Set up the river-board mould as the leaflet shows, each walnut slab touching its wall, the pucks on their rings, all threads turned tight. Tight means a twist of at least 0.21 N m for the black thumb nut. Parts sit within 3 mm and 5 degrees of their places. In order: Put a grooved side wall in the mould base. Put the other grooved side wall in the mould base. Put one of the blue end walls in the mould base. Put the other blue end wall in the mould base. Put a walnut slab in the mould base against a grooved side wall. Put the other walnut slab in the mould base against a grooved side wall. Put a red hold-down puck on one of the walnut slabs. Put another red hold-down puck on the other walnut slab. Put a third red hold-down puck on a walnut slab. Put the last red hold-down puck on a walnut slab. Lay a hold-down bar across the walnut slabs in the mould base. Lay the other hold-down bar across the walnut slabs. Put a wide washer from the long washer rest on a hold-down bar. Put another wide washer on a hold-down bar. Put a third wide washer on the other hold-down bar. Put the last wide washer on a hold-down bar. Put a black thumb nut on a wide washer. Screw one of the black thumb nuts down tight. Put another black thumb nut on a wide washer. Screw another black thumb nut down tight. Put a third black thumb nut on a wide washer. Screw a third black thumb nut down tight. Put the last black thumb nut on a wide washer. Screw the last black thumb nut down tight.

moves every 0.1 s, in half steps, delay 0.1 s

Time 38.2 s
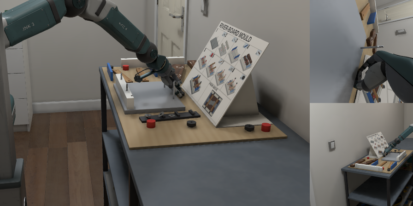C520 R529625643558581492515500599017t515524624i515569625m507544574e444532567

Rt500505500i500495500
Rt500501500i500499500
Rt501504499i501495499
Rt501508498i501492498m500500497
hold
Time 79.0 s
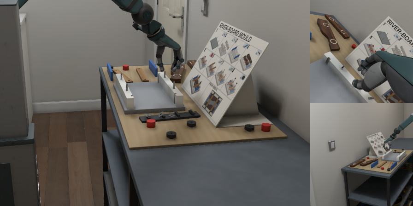C520 R516601646497600507593500537026t516526624i521568625m504567625e427500594

R440500587519506507500t500505499i500497499m500498499
R438500586519506507500t499500500i500499500m500499500
R434502585519506507500t500505499i500496499m500498499
R430506584519504507500t500508498i500494499m500497499
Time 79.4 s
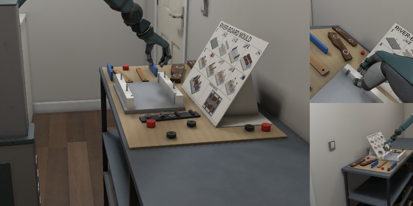C520 R505601664493598519594500533020t516529623i521565625m504564625e423499600

R427510580518504509500t500500501i500501500m500501500
R427514576518504510500t500496501i500503501m500502501
R423516573518504510500
R420520571518504510500
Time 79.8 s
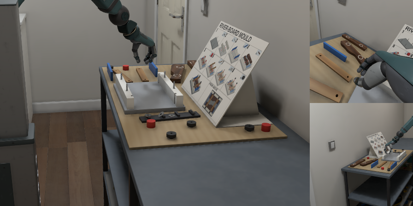C520 R490603680488594532595502530018t515531624i521564625m504564625e419499605

R418524569517504512500
R418526564515504512500
R417526562515502512500
R416524557515502512500
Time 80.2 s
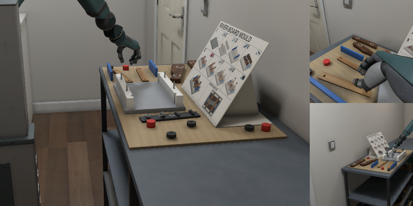C520 R474608694482589543596506528022t515528624i521565625m504565625e415501612

R429520545513502511500
R446516532509502510500
R471508517
hold
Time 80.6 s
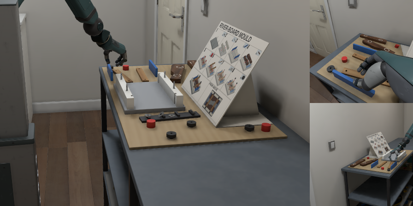C520 R459612704476583551596511527022t515528624i521565625m504565625e411502617

hold
hold
R495510513
R490520522502498501500
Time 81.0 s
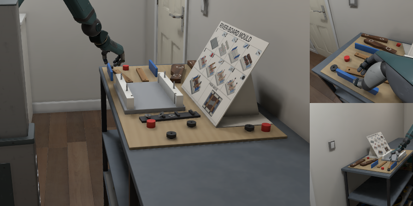C520 R458612705476582551596511527022t515528624i521565625m504565625e411503617

R491526518
R495528507
R500526500
R500524500
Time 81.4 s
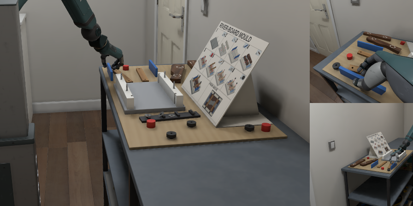C520 R457617708475582552595511528022t515528624i521565625m504565625e412506621

R502514501
hold
hold
Rt500504500i500496500m500495500
hold
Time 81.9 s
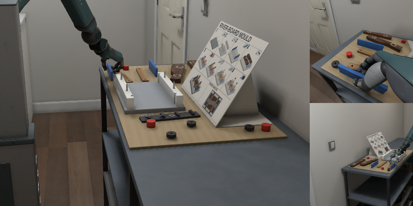C520 R457620708475582552595511528022t515528624i521565625m504565625e413508622

Rt500504500i500495500m500495500
Rt500503500i500495500m500495500
Rt500503500i500495500m500495500
Rt499503500i500495500m500495500
